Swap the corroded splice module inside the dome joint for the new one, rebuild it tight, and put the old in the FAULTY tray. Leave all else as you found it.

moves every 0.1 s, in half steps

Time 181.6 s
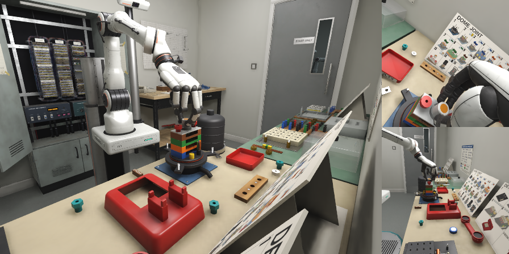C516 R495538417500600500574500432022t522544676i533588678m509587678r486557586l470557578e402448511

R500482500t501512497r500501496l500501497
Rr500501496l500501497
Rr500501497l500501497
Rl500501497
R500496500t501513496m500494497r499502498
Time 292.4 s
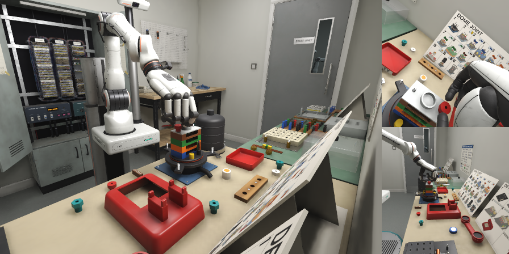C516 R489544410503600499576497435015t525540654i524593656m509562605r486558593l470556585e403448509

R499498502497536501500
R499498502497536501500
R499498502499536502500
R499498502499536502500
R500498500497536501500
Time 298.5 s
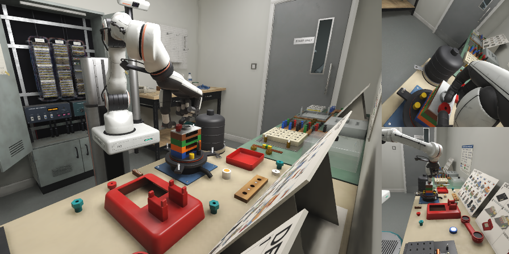C516 R489544410502600503562496579009t525545655i525588657m509563592r486560582l469559575e424464469

Rt500496500i500504500
Ri499503500m500499505r500498504l500499502
Rm500500508r500498506l499500504
R499498502500504500500m499499510r500500505l501498507
R497496501499536502500m499500508r500501505l500499504
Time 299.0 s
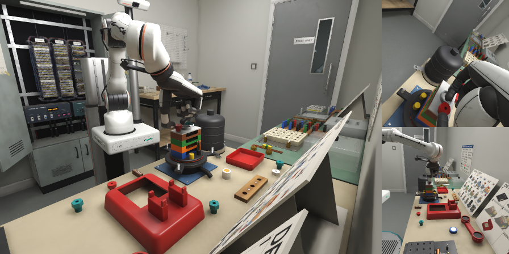C516 R489544410502600503563496578015t525540655i524592657m509562599r486559587l469558579e424463469

R497496501497572501500r500500503l500499503
R496494503498592499500m500500503r500500503l500500502
R496496503496594498500r500499502l501500502
R496496503496592498500r500499502
R496496503496584498500r500499502l501499501
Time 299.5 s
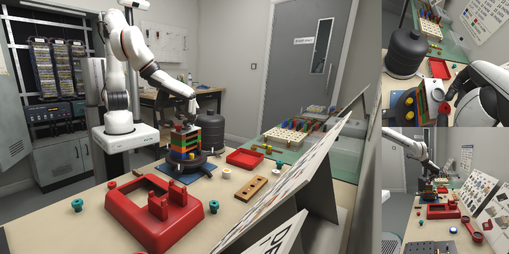C516 R489544410502600502599498511015t525540655i524593657m509561605r486558592l469557583e412452489

R496496503496576498500r500499502
R499498502494566499500l500499501
R499498502496554500500
R498496504496546500500
R497498501496540500500l501500501
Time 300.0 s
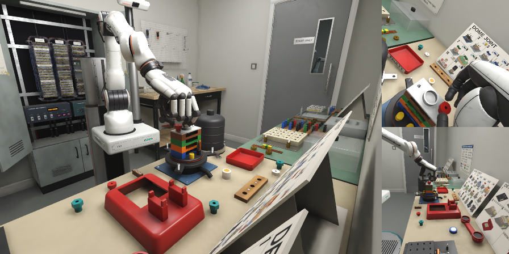C516 R489544410503600499589497454015t525540655i524593657m509561605r486557594l469555584e405449505

R499498502497540501500
R499498502497540501500
R499496502497538501500
R499498502497536501500
R500498500497536501500
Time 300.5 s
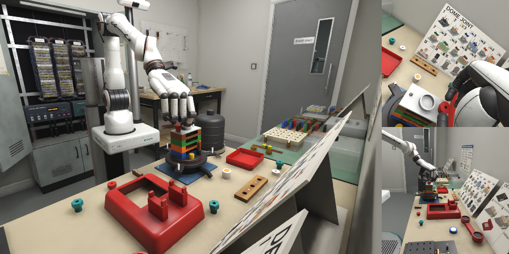C516 R489544410503600498566497425015t525540655i524593657m509561605r486557594l470555585e402448511

R499500502499536502500
R499498502499536502500
R499498502499536502500
R500498500499542502500
R500500500499550502500
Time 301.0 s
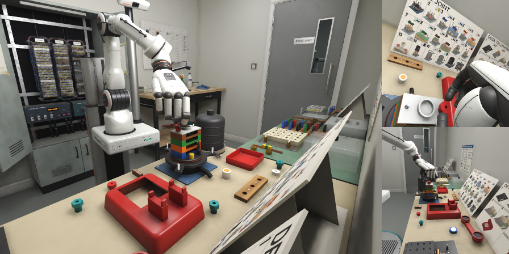C516 R489544410502600497535497407015t525540655i524593657m509561605r486557594l470555585e402448511

R498500499498554504500
R498498499498554504500
R500498500499566502500
R500498500499584502500
R500498500500592504500
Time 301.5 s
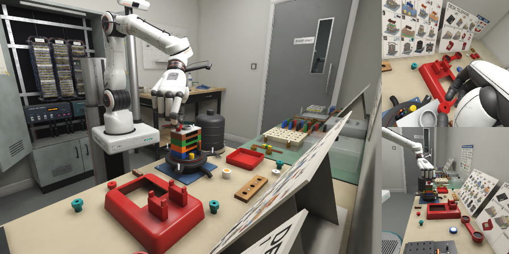C516 R489543410501600496475496403015t525540655i524593657m509561605r486557594l470555585e412449504

R500500500500596504500
R500502500503596504500
R500502500504596502500
R500504500503590504500t499503500i500497500
R499506502503558504500t500505500i501495500
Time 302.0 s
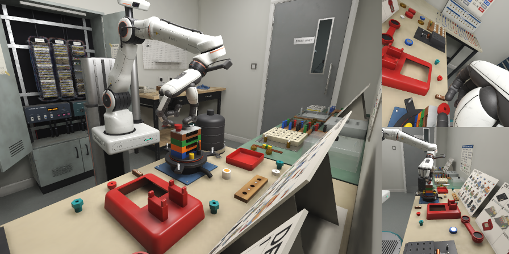C516 R489543410498600497409497459014t525541655i524592657m509561605r486557594l470555585e436459488

Ri501495500
Rt500503500i501495500
Ri500499500
R497500501500498500500t500498500
Rt500501499i500496498m500500499r500500499l500500499
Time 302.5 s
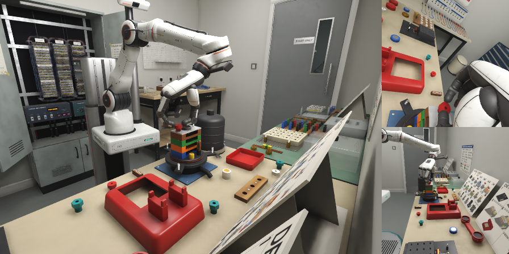C516 R489544410496600498406496467008t525545655i525588657m509561605r486557594l470555585e438461486

R499500502501498498500m500500497r500500497l500500497
R499500502501492498500t500503498i500495498r500500496
R497498501500458500500t500502499m500501497l500501497
R497498501500422500500
R496498503500406500500
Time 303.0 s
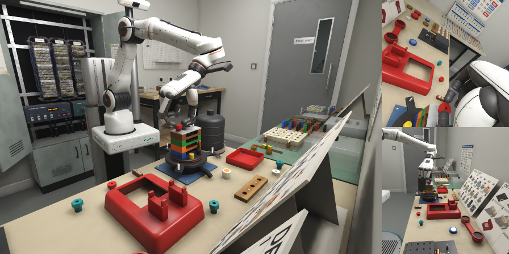C516 R489544410497600498415496447008t524545654i525587656m509562601r486557590l470556581e431456492

R496500503500404500500r500501499
R498500504501404498500t500503499
R498500504499406497500
R498500504499412497500
R496500503499428497500
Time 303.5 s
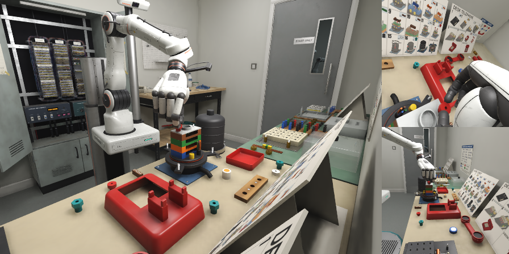C516 R489544410499600497496497400008t524545654i525587656m509562601r486558589l470557581e409449506

R496502503500440496500
R497502505500446496500
R497502505501450498500
R496502503501454498500i501495499
R496502503499460497500
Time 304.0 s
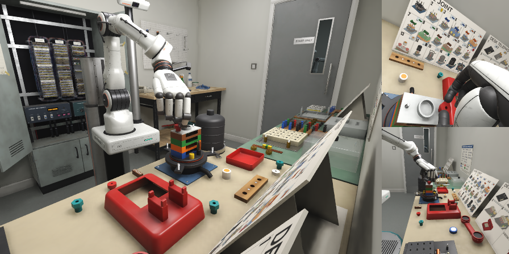C516 R489544410501600497545497411008t524546654i525587656m509562601r486558589l470557581e402448511

R496502503499464497500i501494498m500500499
R496502503501464498500r499500499l501500499
R496502503503464499500m500500498
R496502503500464500500t501503499i501493497
R496502503501462498500t500504499r500500499l500500499
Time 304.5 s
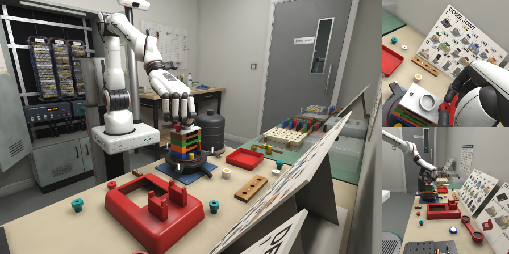C516 R489544410502600497573497432008t524546654i525587657m509562599r486558588l470557580e403448510

R496502503501460498500i501492497m500500499
R498502504501458498500t500505499r500501498
R498502504503458499500t501506498i502491496m500500499l501500499
R497502501503458499500i502490496m500500499
R497502501503448499500r500500499l501500499
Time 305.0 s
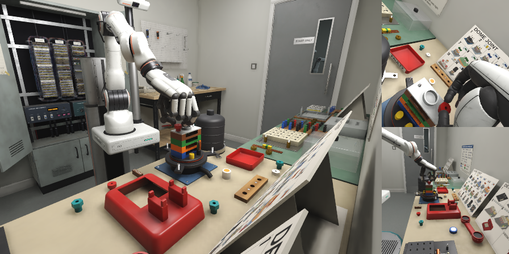C516 R489544410503600498593497464008t525546654i525587657m509562598r486558587l470557579e406449503

R499502502501438498500t501508497i502490495m500500498r500500499
R499502502501432498500i502489495r500501498l500501499
R499502502503424499500
R499500502504414500500t501510496i502488494m500500499l500501499
R497500501504408500500
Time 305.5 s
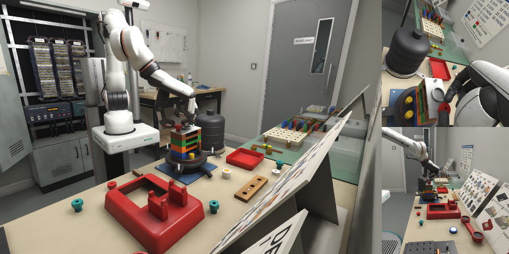C516 R489544410503600499595497531008t524545654i526586657m509562596r486559585l469558577e414454485

R497500501504404500500t502512495i502487494m500500498r500500499l501500499
R499500502504412500500
R499500502504450502500t501513495i502485493r500501498l501500498
R497500501504482502500t501510496i502490495l500500499
R497500501t500503499i501497499r500500501l500500501
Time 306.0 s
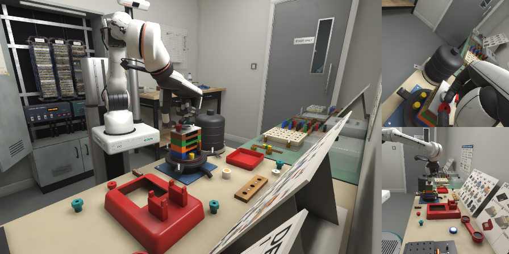C516 R489544410502600502562497579008t524545654i525586657m509562594r486560583l470558575e424463469

Rt500499500i500501500m500500501l500500501
R497498501t500498500i500502500
Rt500497500i500503500
Rt500497500i500503500
Rt500497500i499504500
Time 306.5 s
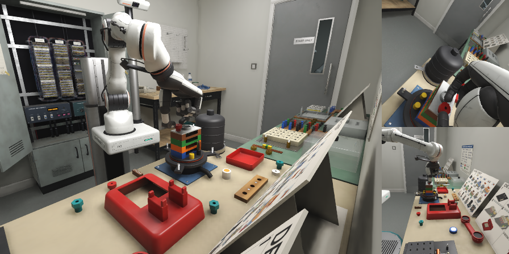C516 R489544410502600503562497579011t525543654i526589657m509562595r486559585l469558577e424464469

Rm500500505r500500503l501498503
Rm500499508r500497505l501498505
R499498502498510499500m500500508r500497505l501499506
R499498502498544499500m500500505r500498504l500500505
R496496503500576500500m500500503r500500503
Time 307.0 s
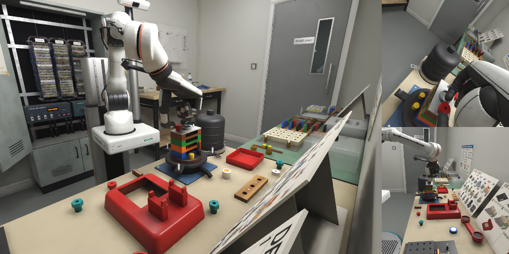C516 R489544410502600502572497569015t524540654i525592657m509562603r486556590l470556583e421461472

R496494503498592499500
R498496504496598498500r500501502l501499501
R496496503496594498500
R496496503496582498500
R497496501496574498500
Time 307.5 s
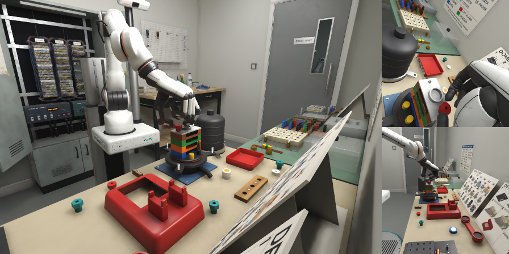C516 R489544410503600501600497493015t525540654i525592657m509561605r486557593l470555585e410451494

R499496502496566500500
R498496504496552500500
R499498502496542500500
R497498501496542500500
R499498502497542501500
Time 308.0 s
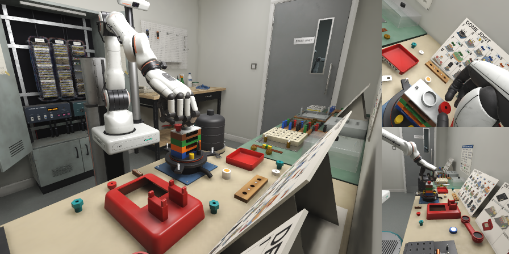C516 R489544410503600499586497449015t525540654i525592657m509561605r486557593l470555585e404448507

R499498502497540501500
R499498502497538501500
R499496502497536501500
R502498501497536501500
R500500500499536502500
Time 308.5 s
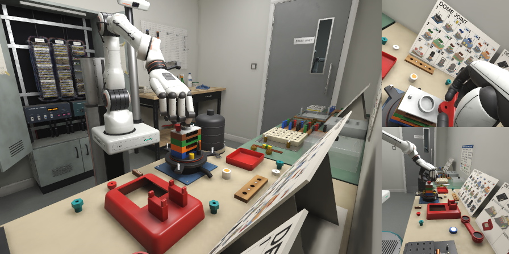C516 R489544410503600498559497419015t525540654i525592657m509561605r486557593l470555585e402448511

R500498500499538502500
R499496502499542502500
R499498502499546502500
R498498499499550502500
R499498497498550504500
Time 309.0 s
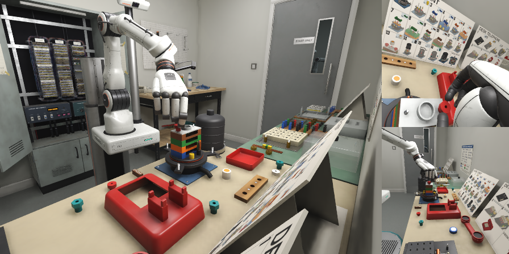C516 R489544410502600497526497404015t525540654i525592657m509561605r486557593l470555585e404448510

R501498498498560504500
R500498500499576502500
R500498500499590502500
R500498500500594504500
R502500501500596504500
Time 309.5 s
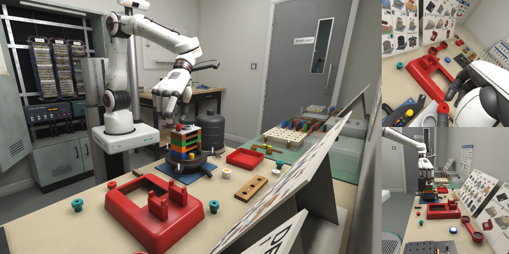C516 R489543410500600496459497409015t525540654i525592657m509561605r486557593l470555585e419451500

R502502501501596503500
R500504500501596503500i500499499
R500504500503572504500t500505500i501494499
R499506502504532502500
Ri500495500
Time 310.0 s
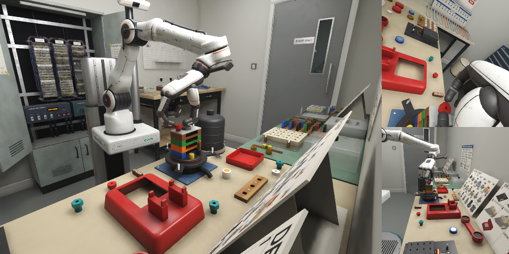C516 R489544410497600498407496463009t525544654i525588656m509561605r486557593l470555585e437460487

Rt500502500i500501500
R499500502502498501500t500497500i499500500
R500500500500496500500t500500499i501496499m500500499r499500499l500501498
Rt500501499m500500497r499500498l500501497
R497498501500498500500t500503499i501495499r500500497
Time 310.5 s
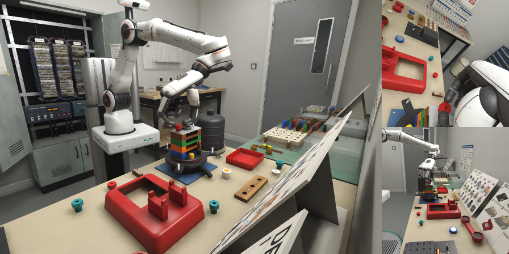C516 R489544410497600498408496462008t525545654i525587656m509561604r486557592l470556583e437460487

R497498501500474500500m500500497r500501497l500500498
R497500501500436500500
R496498503501412498500
R498500504501406498500l501500499
R498500504499404497500
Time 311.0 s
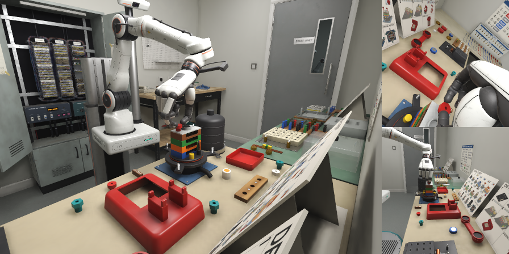C516 R489544410497600498444497417008t525545654i525586656m509561601r486558589l469556581e423452498

R498500504499408497500
R496500503499406497500
R496502503499422497500
R497502505499440497500
R498502504499448497500
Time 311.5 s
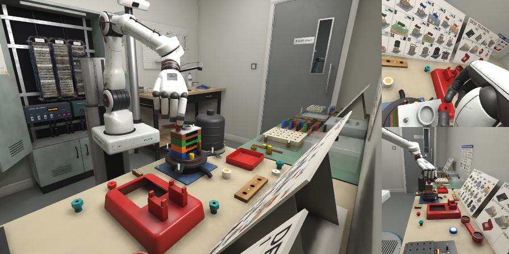C516 R489544410499600497512497401008t525545654i525587656m509561601r486558589l470556581e405448509

R496502503501450498500
R496502503501454498500
R496502503501460498500
R496502503501464498500
R496502503501464498500
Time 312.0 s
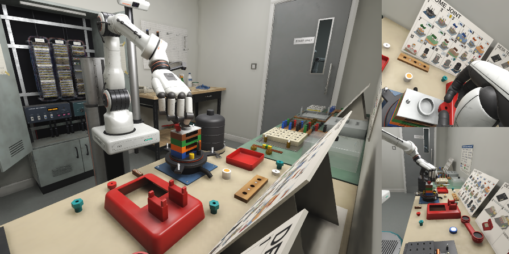C516 R489544410501600497556497417007t524545654i525587656m509561601r486558589l470556581e402448511

R496502503501464498500
R496502503501464498500
R496502503501462498500
R496502503501462498500
R496502503503460499500
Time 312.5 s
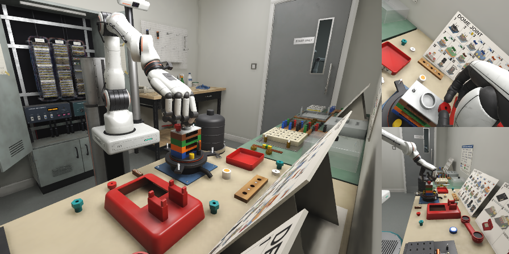C516 R489544410502600497581496441007t525545654i525587657m509561601r486558589l470556581e403448509

R498502504503458499500
R499502502504458497500
R497502501502452496500
R497502501501442498500
R497502501503436499500t500502499i500495498m500501499r500500499
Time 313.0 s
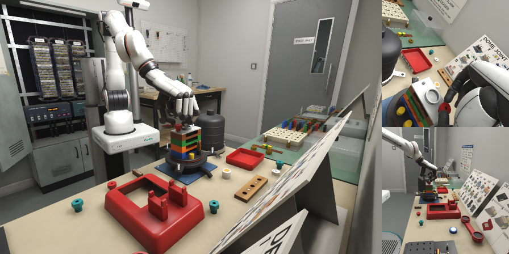C516 R489544410503600498598496482008t524545654i525587657m509561601r486558589l470556581e408450499

R497500501503426499500l500500499
R497500501503416499500i501495498m500500499
R498500499504406500500t501505499i501494498m500500499r500500499
R498500499504402502500i501494498l501501499
R499500497504406502500t500507498i501493497m500500499r500501499
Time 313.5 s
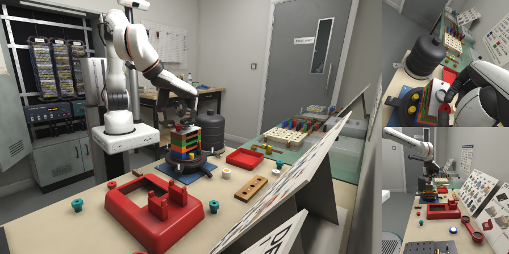C516 R489544410503600500581497559008t525545654i525586656m509562599r486558588l470556580e418458476

R498502499504440502500i501492497m500500499r500501499
R500502500504476502500i501493498l500500499
R498500499t500502499i501497499
R498498499t501500500i500501500m500500501r500499501l500500501
Rt500499500i500502500l500500501
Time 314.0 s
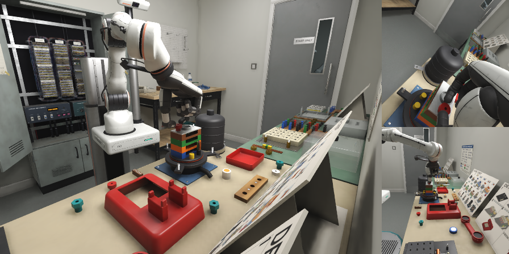C516 R489544410502600502561497579008t525545655i525586657m509562598r486558587l469557579e424463469

Rt500498500i499503500
Rt500497500
Rt500496500i500504500
Ri500504500m500500502r500500502l501499502
Rt499499500m500500504r500500503l500500502
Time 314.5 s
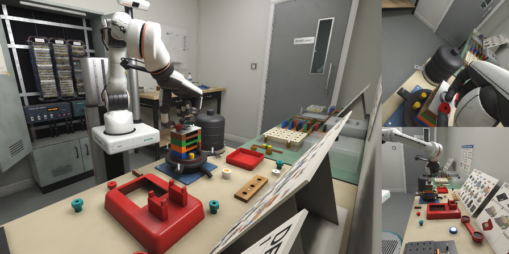C516 R489544410502600502562497579015t526541655i525591657m509562599r486558589l469557580e424463469

R499498502500504500500m500500505l500500502
R499498502500536500500r500500503l500500502
R497496501500572500500m499500502
R496494503498590499500r500500502l501500502
R496496503496594498500m500500501l501499501
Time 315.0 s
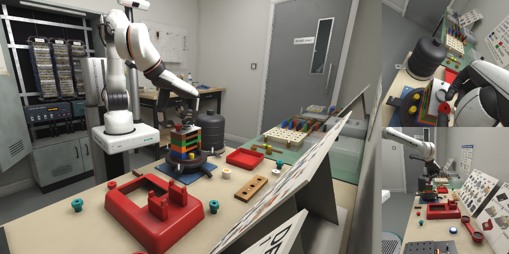C516 R489544410502600502589497545015t525541655i525593657m509562605r486557593l469556583e417457479

R496498503496592498500m500500501l501499501
R496496503496584498500
R499496502496574498500
R499496502496568498500
R498498504496558500500
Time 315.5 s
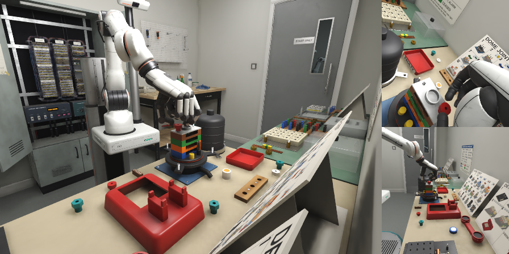C516 R489544410503600501596497472015t525541655i525593657m509562605r486557593l470555584e407449500

R496498503496546500500
R497498501496540500500
R499498502497540501500
R499498502497538501500
R499498502497538501500
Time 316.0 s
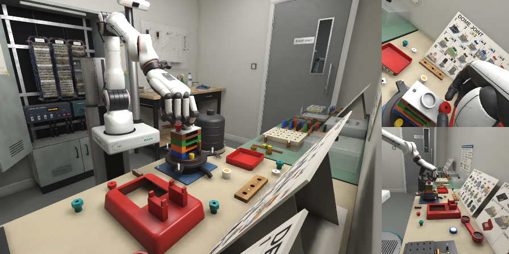C516 R489544410503600499577497436015t525541655i525593657m509562605r486557593l470555584e403448509

R499498502497538501500
R500496500497538501500
R500498500499536502500
R499498502499536502500
R499498502499536502500
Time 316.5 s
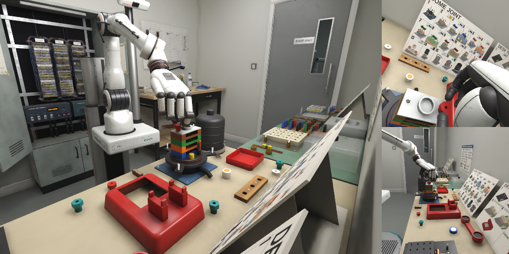C516 R489544410502600498550497414015t525541655i525593657m509562605r486557593l470555584e402448512

R500498500499538502500
R500500500499546502500
R500500500498554504500
R498498499496558503500
R498496499499564502500
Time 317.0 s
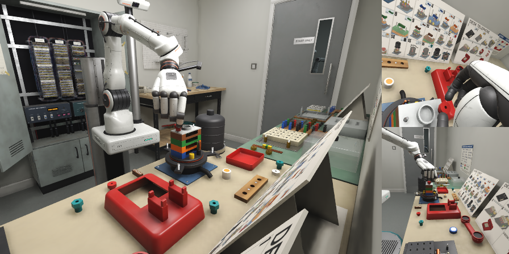C516 R489543410501600496507496400015t525541655i525593657m509562605r486557593l470555584e406448509

R500498500501578503500
R501500498500588504500
R500500500500594504500
R500500500501596503500
R502502501501598503500
